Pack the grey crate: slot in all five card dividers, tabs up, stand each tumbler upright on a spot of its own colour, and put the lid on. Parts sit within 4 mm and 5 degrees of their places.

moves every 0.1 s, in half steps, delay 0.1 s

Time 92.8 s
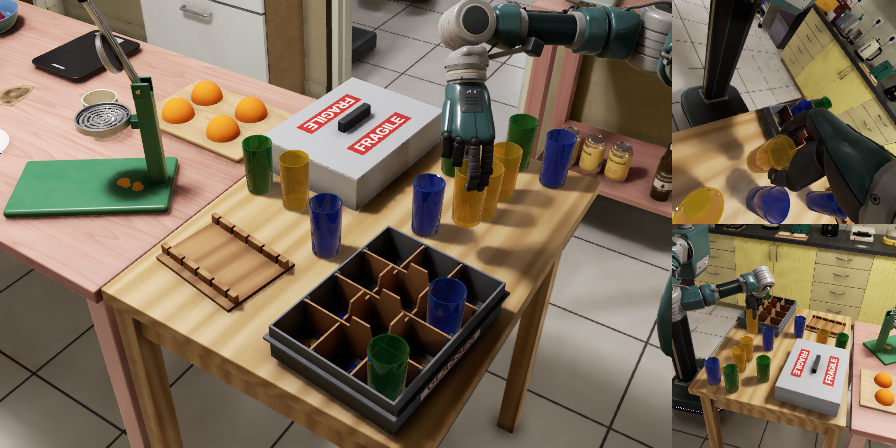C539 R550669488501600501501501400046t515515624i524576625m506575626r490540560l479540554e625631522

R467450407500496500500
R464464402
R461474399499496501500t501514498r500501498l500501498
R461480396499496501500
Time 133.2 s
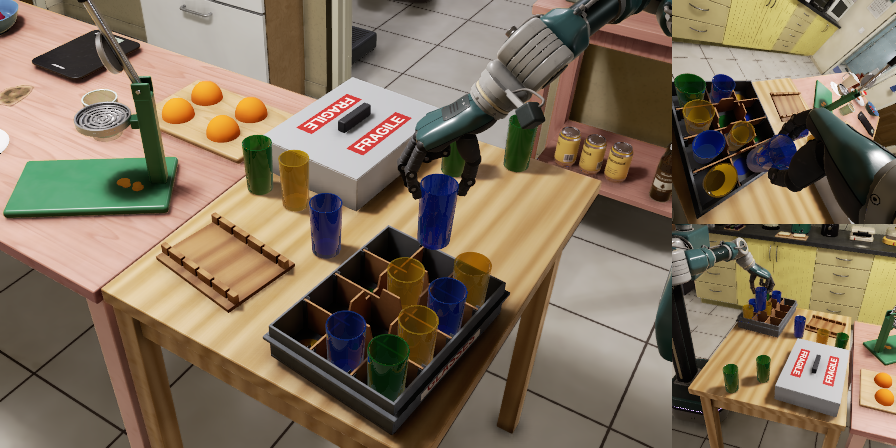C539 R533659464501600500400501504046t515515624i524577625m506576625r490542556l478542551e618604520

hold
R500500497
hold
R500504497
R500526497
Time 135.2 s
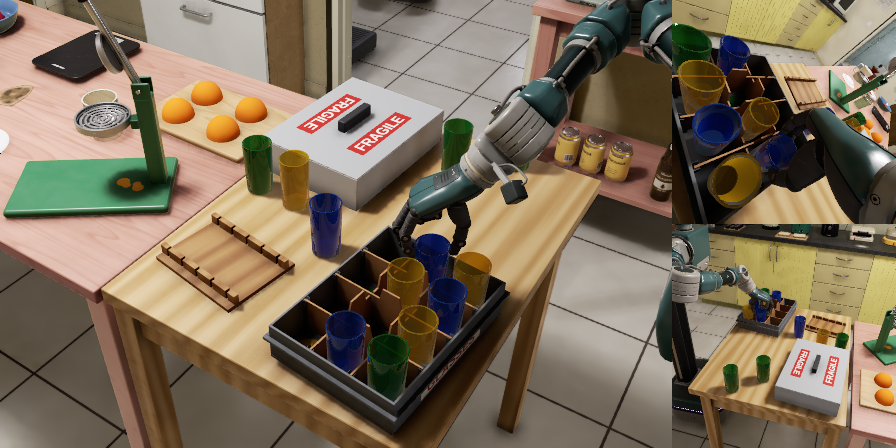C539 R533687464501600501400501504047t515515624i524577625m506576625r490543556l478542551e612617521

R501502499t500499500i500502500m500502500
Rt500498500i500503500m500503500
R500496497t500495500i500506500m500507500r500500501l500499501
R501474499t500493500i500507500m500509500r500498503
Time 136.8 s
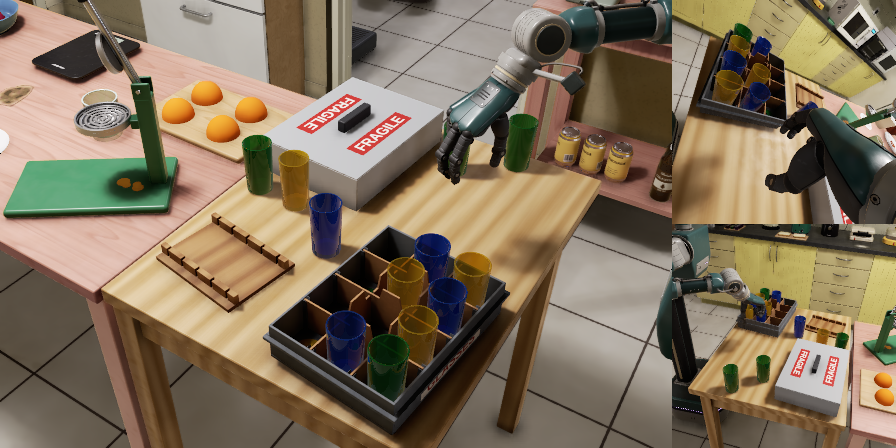C539 R554673498500600501412501452066t515506624i524587625m506587625r490540566l478539560e654620517

R548510580501460499500
R548508580500460500500
R550510581500460500500
R548510580501460499500
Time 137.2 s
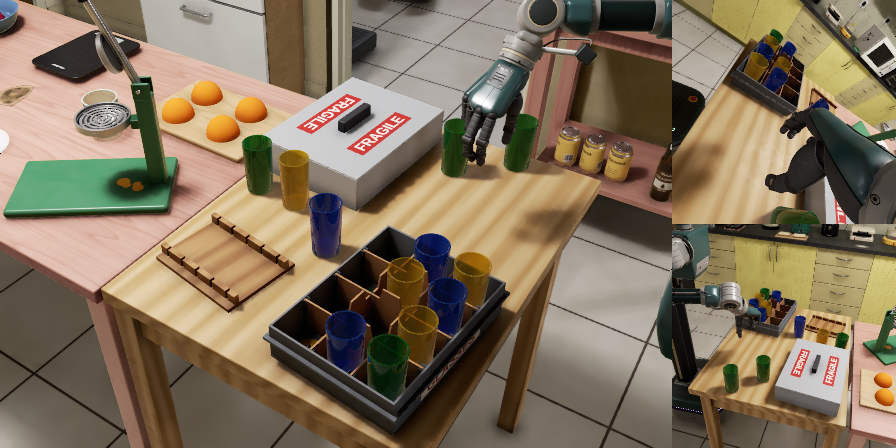C539 R564675516500600500429500429066t515506624i524587625m506587625r490540566l478539560e657621516

R548510580501462499500
R548510580501462499500
R548510580501460499500
R548510580501460499500
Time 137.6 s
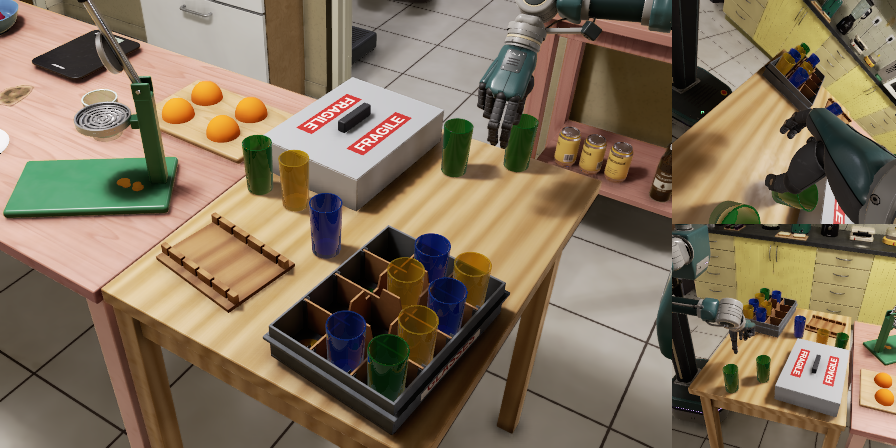C539 R574677533500600500452500413066t515506624i524587625m506587625r490540566l478539560e652621517

R547510578500462500500
R538510564503468500500e452484509
R528508546503476500500e456482511
R516500524501486499500
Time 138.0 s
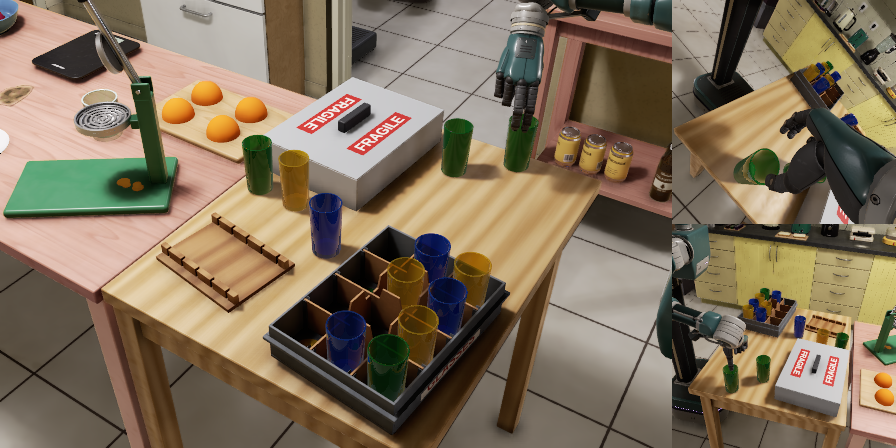C539 R584680549500600499476499403066t515506624i524587625m506587625r490540566l478539560e644620520

hold
hold
hold
R500516497503500500500
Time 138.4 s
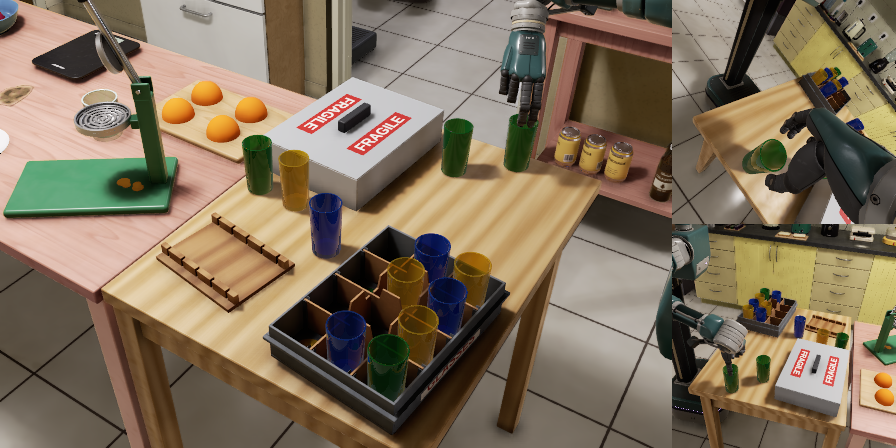C539 R586680553500600499482499402066t515506624i524587625m506587625r490540566l478539560e641619521

R500532497504500499500
R501538496
R500532497
R500518497
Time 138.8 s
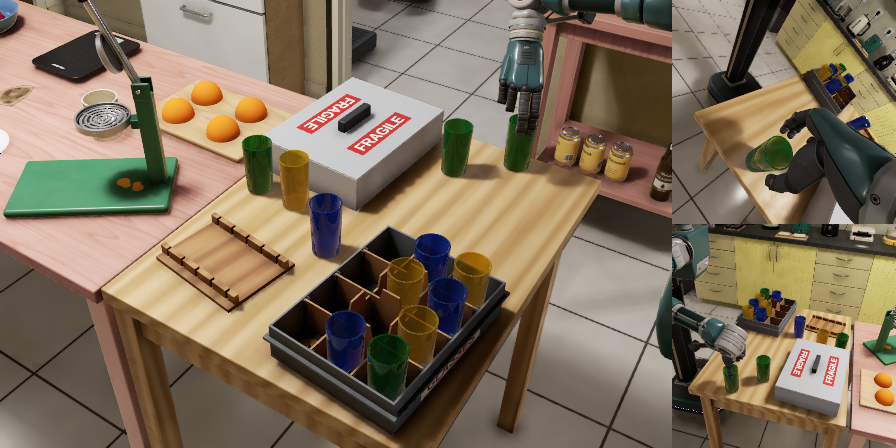C539 R586686553501600501482501402066t515506624i524587625m506587625r490540566l478539560e640620521

hold
R501498496
hold
hold
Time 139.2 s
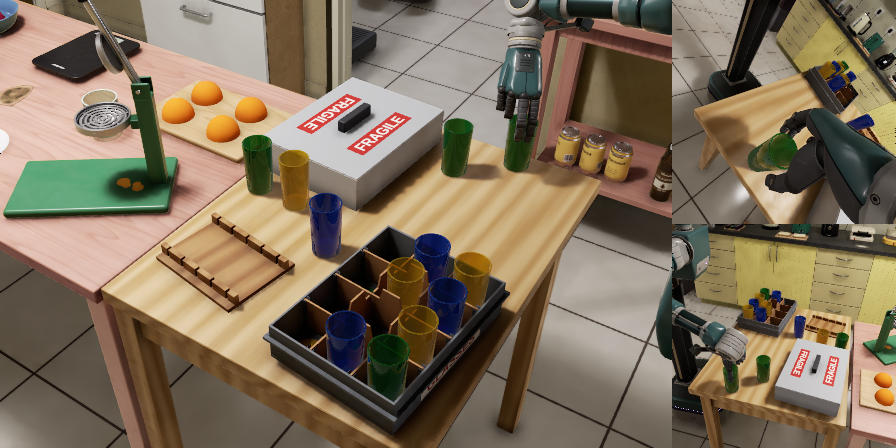C539 R586688553501600501482501402066t515506624i524587625m506587625r490540566l478539560e640621521

hold
hold
R501496499
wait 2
R501498496
hold
Rt500505500i500494500m500495500
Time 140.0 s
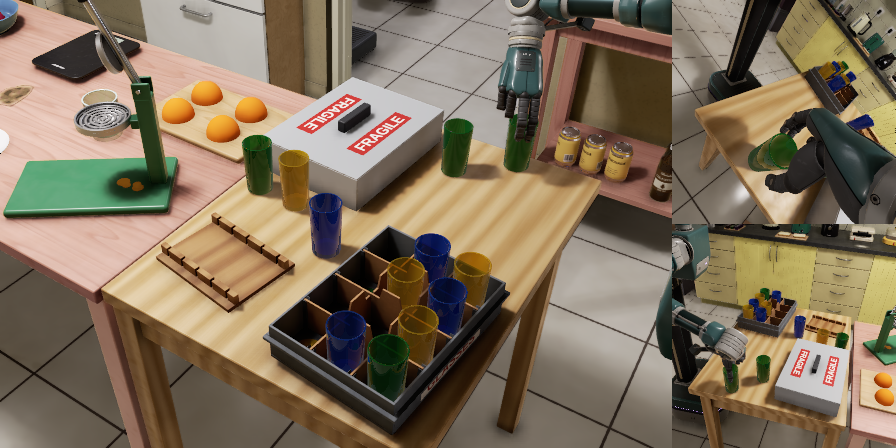C539 R586688553501600501482501402066t515506624i524587625m506587625r490540566l478539560e640620521

hold
Rt500505500i500494500m500495500
Rt500505500i500495500m500495500
Ri500495500m500495500
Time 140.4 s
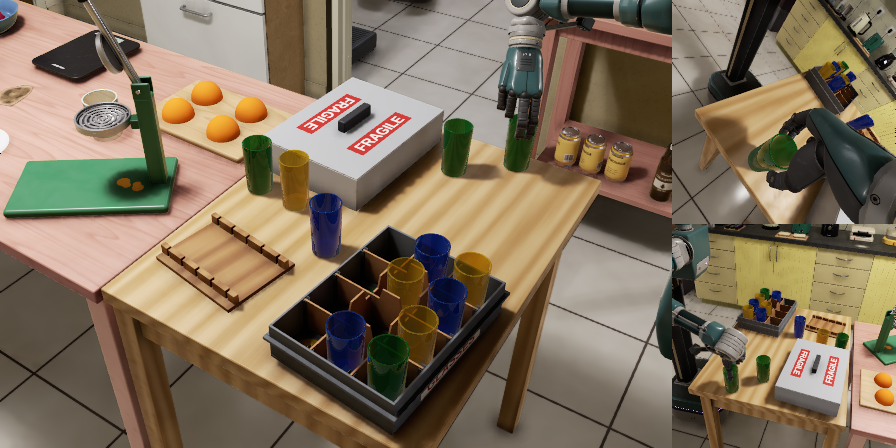C539 R586688553501600501482501402056t515511624i524581625m506582625r490540566l478539560e640620521

Rt500504500i500495500m500495500
Rt500504500i500495500m500495500
Rt500499500i500501500m500495500
Rt499500500i499500500m500499500
Rt500506500i499498500m500499500
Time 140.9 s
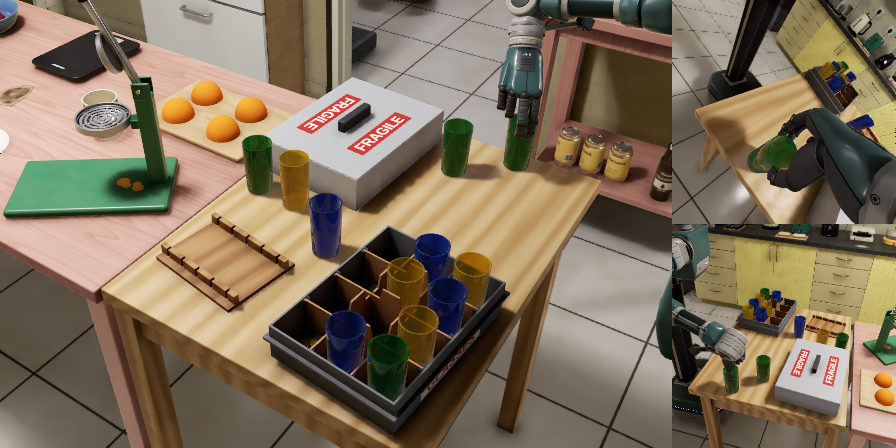C539 R586688553501600501482501402048t515513624i524576625m506576626r490540566l478539560e640620521

Rt501512499i499495500m500497499r500500497l501500498
Rt501515498i500493499m500495498
R500488494t501513498m500494498r500500497l501500497
R497468492t501514498i500492499m500492498r500500497
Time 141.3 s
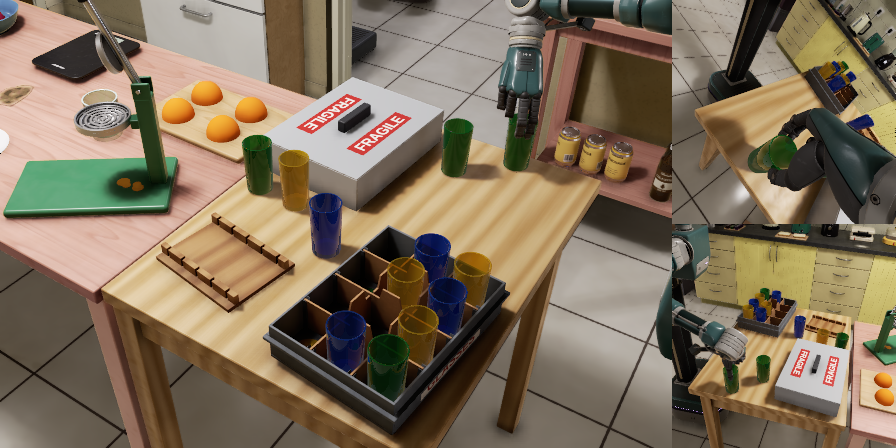C539 R586688553501600501482501402046t515515624i523576625m506576625r490540564l479539558e640620521

R487452473l501500498
R472444448500498500500r500500497l500500498
R457446426500494500500r500500497l500500498
R447452416500494500500e503484497
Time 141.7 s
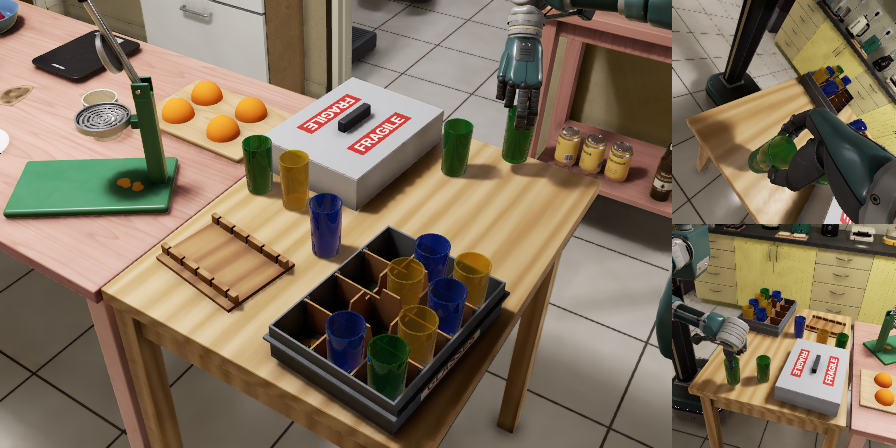C539 R583680548501600501483501402046t515515624i524576625m506576625r490540561l479540556e643619520

R444460411500494500500r500501497l500501498
R444464408500494500500
R444468408499494501500
R444470408499494501500r500501499l500501498
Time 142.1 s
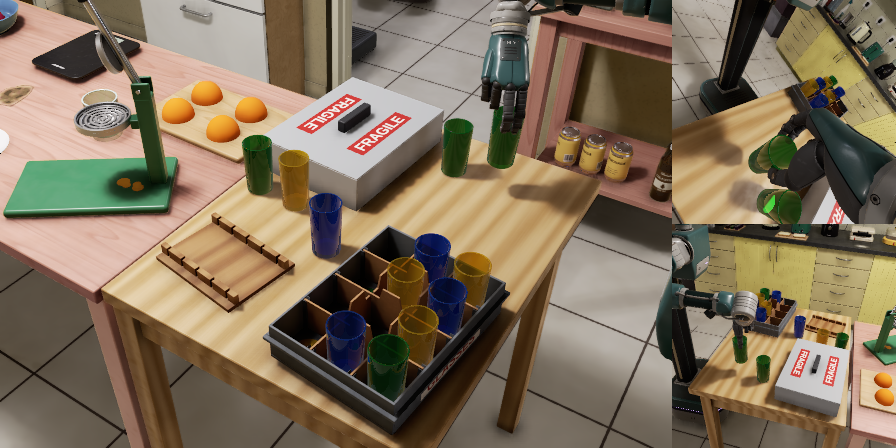C539 R571671530501600501487502401046t515515624i524576625m506576625r490541558l478540553e642616520

R444472408499494501500e465482505
R443474406499494501500
R443474406499494501500r499501499
R443476406500494500500
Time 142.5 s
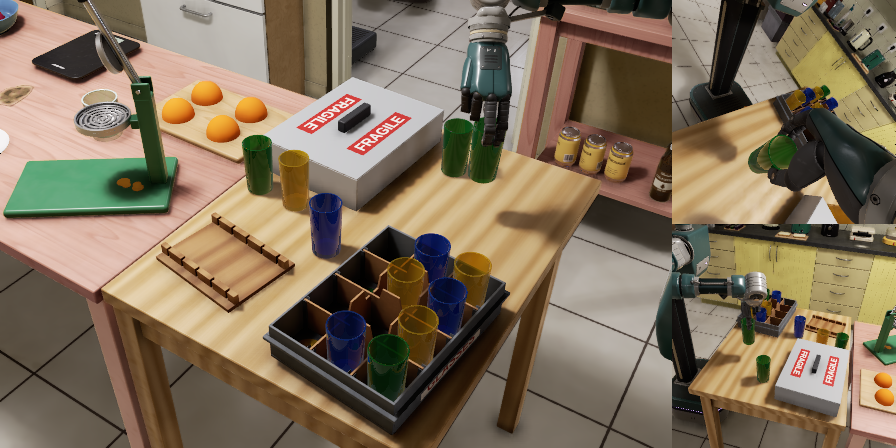C539 R559666511500600501492501400046t515515624i524576625m506576625r490541557l478541551e636613521

R443474406500494500500e441478501
R443476406499494501500e438476498
R443478406499494501500e433474494
R443478406499494501500e431476491
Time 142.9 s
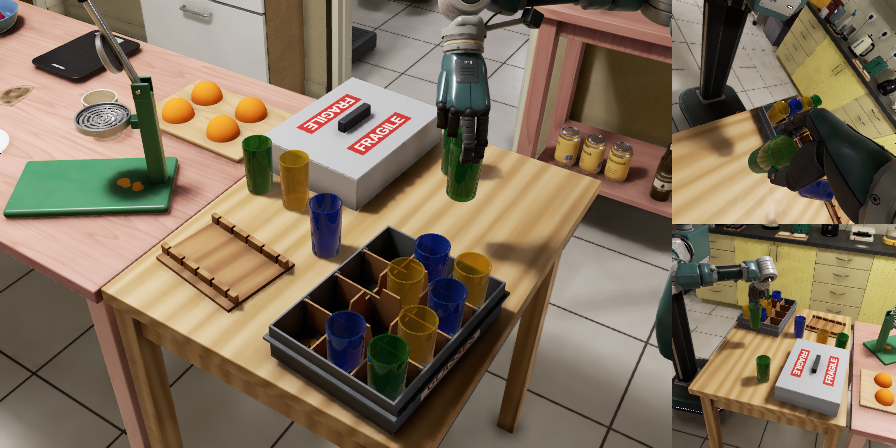C539 R547661492501600501496501400046t515515624i524576625m506576625r490542556l478541551e623609521

R443478406499494501500e423478487
R442480405499494501500e422480483
R442484405500494500500e419478478
R443484406500494500500e416480472
